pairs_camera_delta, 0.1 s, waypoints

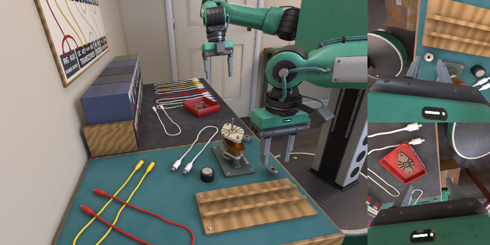R 138 -186 824, 12 97 20, 99 -14 10, 80. L 211 81 491, 8 89 45, -99 13 -10, 39. Base. Camera 359, -7 -89 -46

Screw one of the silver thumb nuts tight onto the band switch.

R: position x=+0 y=+0 z=+1 rotation rx=+0.1 ry=-0.1 rz=-0.1 | L: position x=+0 y=+4 z=+3 rotation rx=-0.4 ry=-0.1 rz=+0.2 | base forward=+0 left=-1 turn_left=+0.0
